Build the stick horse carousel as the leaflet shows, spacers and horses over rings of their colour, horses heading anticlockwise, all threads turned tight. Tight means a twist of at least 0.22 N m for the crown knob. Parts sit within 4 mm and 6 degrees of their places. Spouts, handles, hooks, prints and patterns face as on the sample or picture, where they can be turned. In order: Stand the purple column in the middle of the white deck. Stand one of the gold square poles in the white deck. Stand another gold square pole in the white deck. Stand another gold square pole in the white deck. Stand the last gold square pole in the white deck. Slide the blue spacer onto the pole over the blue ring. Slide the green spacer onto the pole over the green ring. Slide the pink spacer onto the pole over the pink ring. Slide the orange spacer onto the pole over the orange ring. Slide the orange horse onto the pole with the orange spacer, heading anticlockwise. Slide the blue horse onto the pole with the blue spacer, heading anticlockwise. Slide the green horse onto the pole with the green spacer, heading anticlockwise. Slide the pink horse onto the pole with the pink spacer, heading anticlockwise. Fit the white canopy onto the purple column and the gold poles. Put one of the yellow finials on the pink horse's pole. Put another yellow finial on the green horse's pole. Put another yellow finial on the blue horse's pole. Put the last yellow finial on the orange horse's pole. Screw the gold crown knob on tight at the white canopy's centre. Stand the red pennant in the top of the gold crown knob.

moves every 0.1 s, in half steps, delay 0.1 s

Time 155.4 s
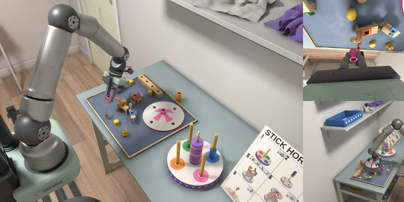C542 R442708487466588468569500427024e423591456

R576440423497542500500
R576440423500542500500e507476447
R578440421500542500500
R578444421500540500500
R581454419500542500500
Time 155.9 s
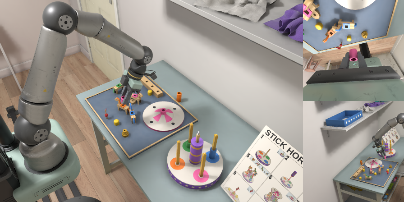C542 R461693468457588482539500408024e427583440

R584466416498544501500
R588480415498546501500
R590494414500546500500
R590500411499546498500
R590502411499546498500
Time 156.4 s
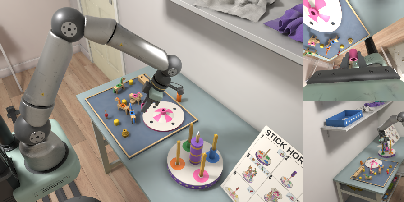C542 R486683442453588503493500400024e437585431

R591502413500548500500
R591502413502548499500
R591502413500546497500
R591500413499546498500
R594502413500546500500
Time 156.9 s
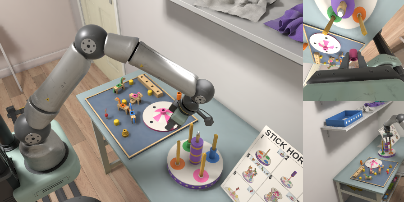C542 R512683418459588523450500413024e454595421

R591502413500546500500
R583502419500542500500
R569502433500536497500
R546502458500524497500
R523500481500512500500
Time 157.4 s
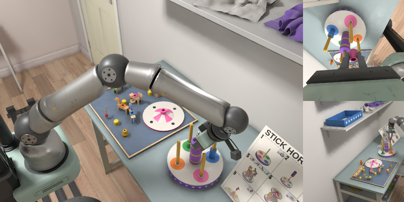C542 R533684397470588536422499437024e469610406

R509500495500504500500
R503500497
R502498499
hold
hold
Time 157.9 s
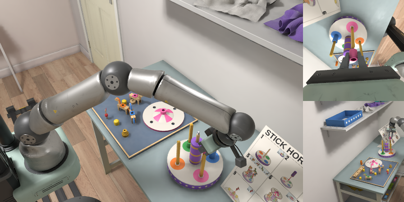C542 R538684393474588539417500445024e471613403

hold
hold
R500508500e501504510
R499516498
R500518500
R500514500
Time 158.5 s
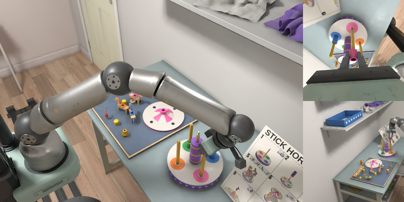C542 R538686393474588539417500444024e472614404

R500516500
R500522500
R500536500
R498548501
R498556501
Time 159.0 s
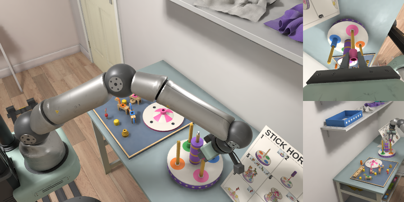C542 R538693393474588539417500444024e473616404

R500558500
R500560500
R500560500
R502558499
R500558500
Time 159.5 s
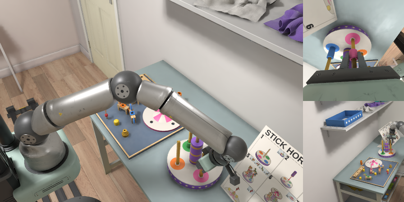C542 R538708393474588539417500444024e476622404

R500554500
R500546500
R502532499
R500520500
hold
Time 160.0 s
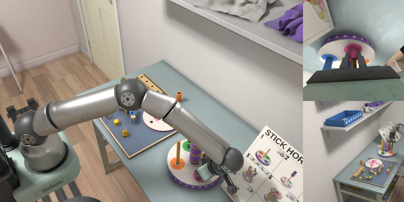C542 R538721393474588539417500444024e479629403

hold
R500502500500502500514
hold
R500500500
hold
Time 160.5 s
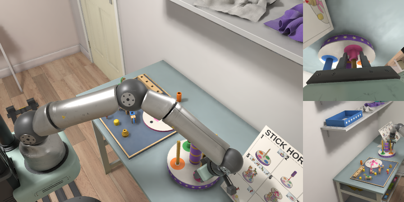C542 R538722393474588539416500445038e479629403

hold
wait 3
R500490500
R500476500
R500446500
R500416500500500500504
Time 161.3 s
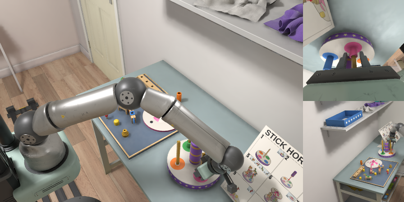C542 R538718393474588539416500445038e479628403

R499396498e478454508
R498390501
R499388517
R497390534500500500500
R495406565500504500500
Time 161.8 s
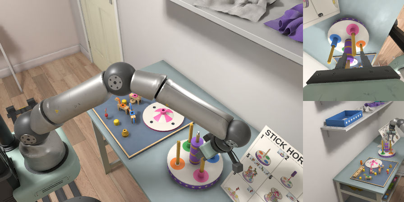C542 R538689395475589539416500445042e472615405

R492430593500506500500
R490460616501506502500
R490484624501508502500
R488502625500508500500
R488512625500508500500
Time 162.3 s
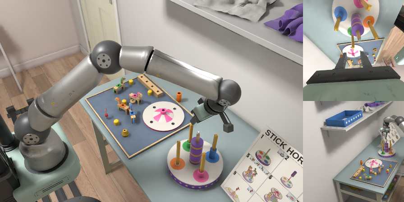C542 R535676423477588541413500451042e464604417

R490528621500508500500e482498560
R490542618500508500500
R489552617502508499500
R490556613502508499500
R490560613500506500500
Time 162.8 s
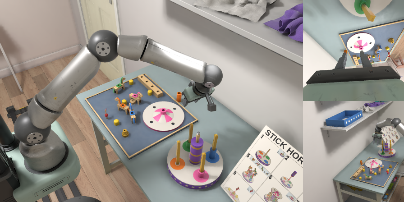C542 R532686456480588542410500457042e459603432

R489560611500506500500
R491558610500508500500
R490560613500508500500
R490560613502508499500
R489558611502508499500e498546557
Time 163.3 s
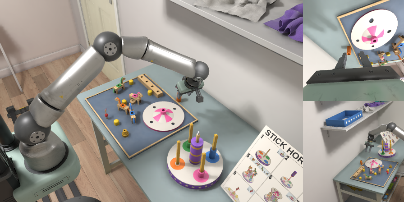C542 R530701484482589543407500463042e459611446

R491552601500506500500
R494546592500506500500
R495530562
R497514531502502499500
R499504511
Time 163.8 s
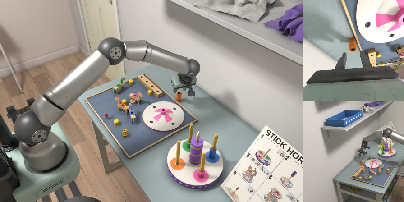C542 R527714510485588544405500468042e459623458

hold
hold
R500500500
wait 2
R502508499
R502518499
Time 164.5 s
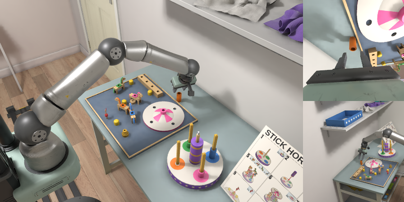C542 R527715511485588545405500468042e458624459

R500532500
R500540500
R500536500
R502524499
R502512499
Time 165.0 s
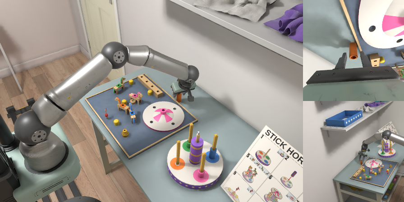C542 R527723511485588545405500468042e460628459

hold
hold
R500500500500500500460
R500500500500500500460
R500500500500500500476
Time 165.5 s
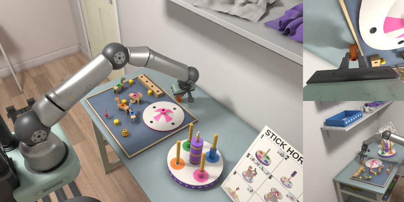C542 R527724511485588545405500468024e461629459

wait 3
R500496500
R500490500
R500478500
R499466493
R497452474500504500500
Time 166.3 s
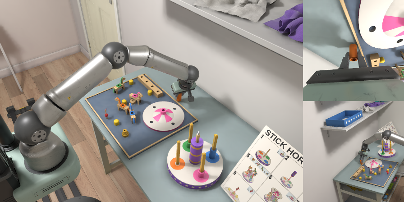C542 R527722511485588545405500468024e460628459

R496444451500508500500
R494440424500510500500
R492442404500514500500e472428464
R489442394498516501500
R489444394498514501500
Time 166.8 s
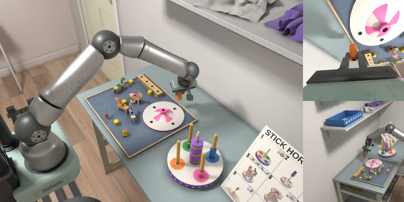C542 R526707495489588546403501476024e455611452

R491446393498514501500
R491446393500516500500
R489444394500516500500
R489444391498514501500
R491446393498514501500
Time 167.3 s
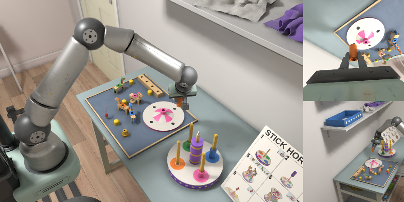C542 R523693468496588547401501490024e447595438

R489450391500516500500
R490460388500516500500
R490470383500516500500
R490482383498516501500
R490492383498516501500e500492469
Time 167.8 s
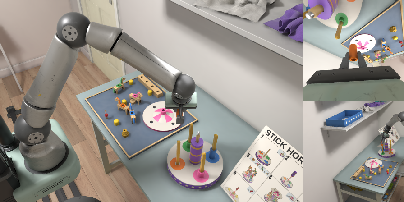C542 R520680435504588547400501506024e440585425

R491498393501516502500e505496472
R492500410500514500500
R493502443500508500500
R497502474500504500500
R501500492
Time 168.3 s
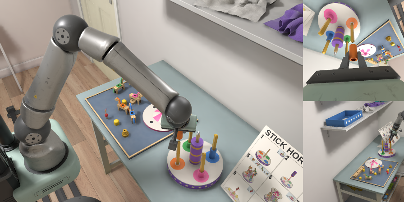C542 R518678410509588546402500519024e441584417

R502500496
R500500497
R500500500
hold
hold
hold
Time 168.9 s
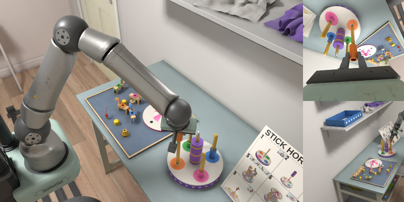C542 R518679408510588546402500520024e441584417

R498508501
R497514500498500501500
R499516498
R500514500
R500516500
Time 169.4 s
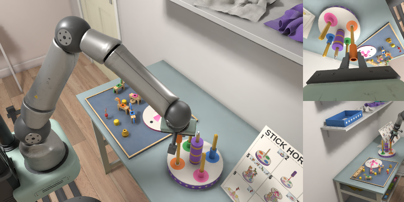C542 R518681408509588546402500519024e442585417

R500522500
R500536500
R500550500
R500558500
R500558500
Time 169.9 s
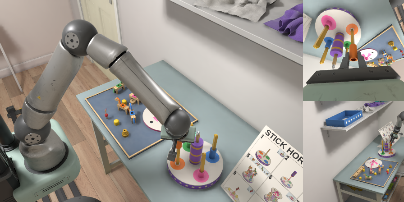C542 R518691408509588546402500519024e446587417

R499558498
R500560500
R500560500
R500556500
R500552500
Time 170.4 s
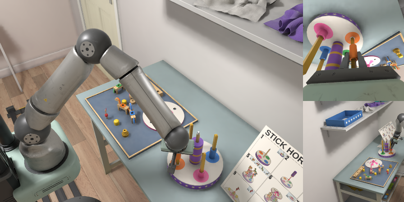C542 R517706408509588546402500519024e455594417

R500546500e527526504
R500532500e518520503
R500518500e508512501
hold
R500502500500500500500
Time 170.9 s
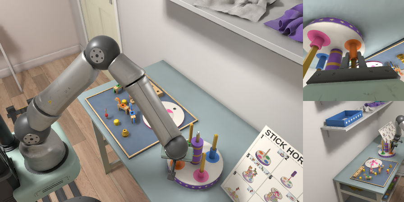C542 R518716408509588546402500519024e460600417

hold
hold
R500502500500500500514
R500500500
hold
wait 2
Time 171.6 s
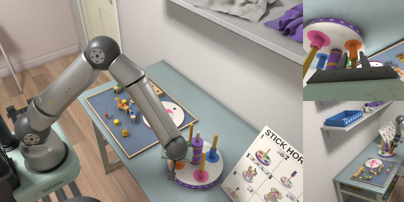C542 R518716408509588546402500519038e460600417

hold
R500490500
R500478500
R500450500
R500422500
R500400500
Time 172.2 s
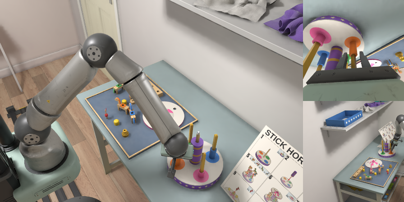C542 R518711408509588546402500520038e457597417

R498394501
R495400504498498501500
R489414512498494501488
R473448533496488501500
R454478557491480502500
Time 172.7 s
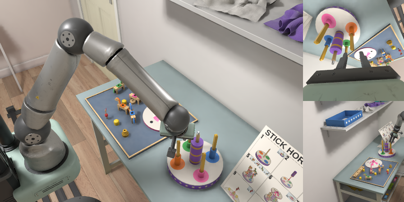C542 R516684409508589546402500518029e442585417

R439504580488472502500e451476531
R430518591486468502500
R427528593484466500500
R427532590486466499500
R427532590486466499500
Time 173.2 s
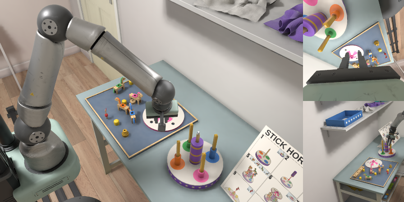C542 R500685430497593536400500492026e428579424

R428532592486466496500
R428534592486466496500
R428534592486466496500
R428534592488466495500
R430532591488466495500
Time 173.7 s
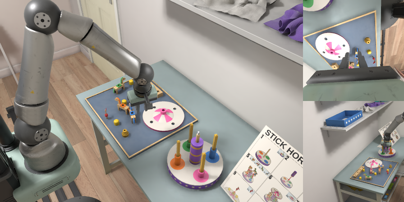C542 R480694455491597520408500460026e418577431

R431532592488466492500
R432532594488468492500
R431532592489468491500
R433532591489466491500
R439524583492470491500e464520554
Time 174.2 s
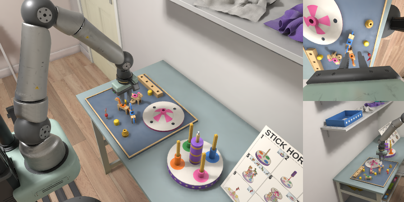C542 R461703480494600506426500433026e411579443

R449518569494476492500
R466512544496484495500
R484506521499492498500
R496502508
R498500504
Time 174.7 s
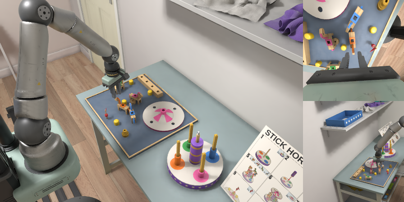C542 R449708496500600500440500420026e404583453

R500500500500500500500
hold
hold
R500500500
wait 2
R502508499
R502520499
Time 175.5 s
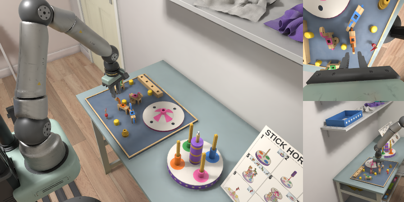C542 R449708496500600500440500420026e404583453

R502534499
R500540500
R500536500
R500524500
R500512500502500499500
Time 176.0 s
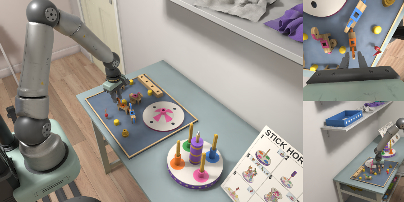C542 R449717496500600500440499420026e407587458

hold
hold
R499500498500500500474
hold
hold
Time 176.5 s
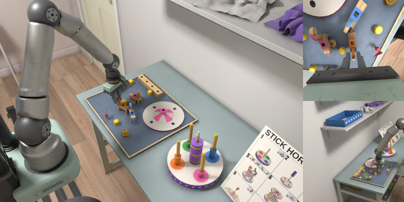C542 R449718496500600500440500420008e407587459

hold
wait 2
R500492500
R500478500
R500448500
R500420500
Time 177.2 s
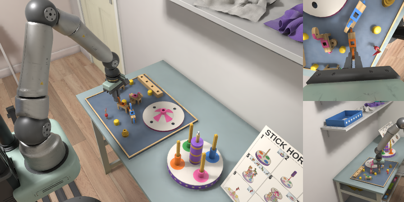C542 R449714496500600500440500420007e407586457

R502402496500496500500
R505394488497492500500
R513396466497480500500
R522402442500466500500
R534414422500454500500
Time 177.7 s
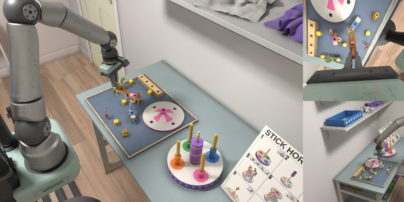C542 R451687490501600500450500413007e401576440

R536430409498446501500
R541456400498440501500
R547476392499434498500
R552492391499432498500
R557498391497430500500
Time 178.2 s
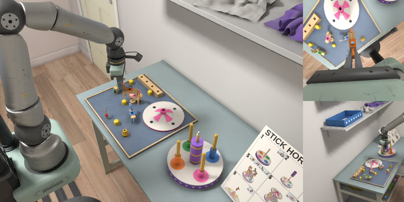C542 R461673467500600501497501400007e400570416

R561500396497430500500
R565500398500430500500
R570500399500430500500
R575502403499428498500
R579500407499428498500
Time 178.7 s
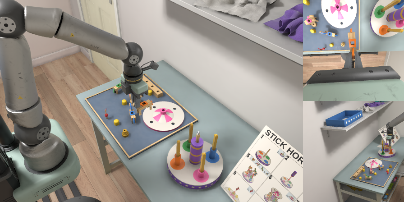C542 R480673435500600501564501423007e403570413

R580500409499428498500
R585500412499430498500e567520533
R590500414499430498500
R591502418499430498500
R588504421499432498500
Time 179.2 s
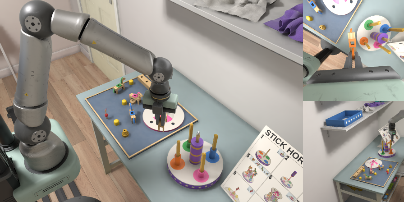C542 R504673411500600500598500480007e420575421

R572518437499444498500
R555532454499458498500
R533532474499476498500
R514524491502490499500
R502514499
